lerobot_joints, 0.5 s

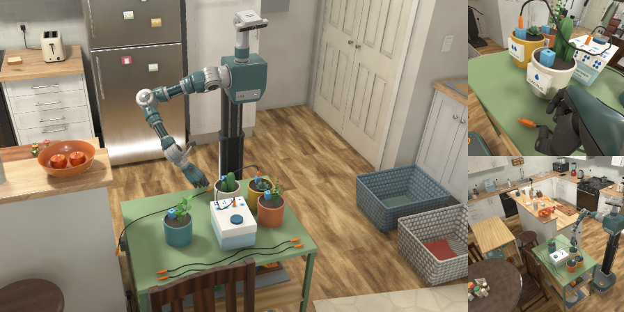R joints -38 69 2 107 107 -32 -31, 333 -291 57, -16 39 -91, 92 39 1, 11, tips 17 28 106, 18 66 107, 7 43 74, -10 40 66, -21 39 59. Torso joints 845. Base. Camera 2091 -750 1374, -80 28 -54, 32 95 2
{"j1.pos": -37.5, "j2.pos": 69.5, "j3.pos": 1.9, "j4.pos": 107.3, "j5.pos": 107.0, "j6.pos": -32.2, "j7.pos": -30.8, "grip.pos": 12, "thumb_x.pos": 17.3, "thumb_y.pos": 28.3, "thumb_z.pos": 106.2, "index_x.pos": 17.6, "index_y.pos": 65.9, "index_z.pos": 107.3, "middle_x.pos": 6.6, "middle_y.pos": 43.1, "middle_z.pos": 74.1, "ring_x.pos": -9.9, "ring_y.pos": 40.3, "ring_z.pos": 65.8, "little_x.pos": -21.3, "little_y.pos": 39.2, "little_z.pos": 59.3, "t1.pos": 845.0, "forward.pos": 0.0, "left.pos": 0.0, "turn_left.pos": 0.0}

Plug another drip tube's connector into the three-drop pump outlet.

{"j1.pos": -30.8, "j2.pos": 65.9, "j3.pos": -7.2, "j4.pos": 106.1, "j5.pos": 101.2, "j6.pos": -30.0, "j7.pos": -28.9, "grip.pos": 12, "thumb_x.pos": 17.2, "thumb_y.pos": 27.5, "thumb_z.pos": 106.2, "index_x.pos": 17.6, "index_y.pos": 65.7, "index_z.pos": 107.2, "middle_x.pos": 6.6, "middle_y.pos": 43.2, "middle_z.pos": 74.3, "ring_x.pos": -10.3, "ring_y.pos": 40.8, "ring_z.pos": 65.8, "little_x.pos": -20.6, "little_y.pos": 39.2, "little_z.pos": 59.3, "t1.pos": 845.0, "forward.pos": 0.0, "left.pos": 0.1, "turn_left.pos": 0.0}
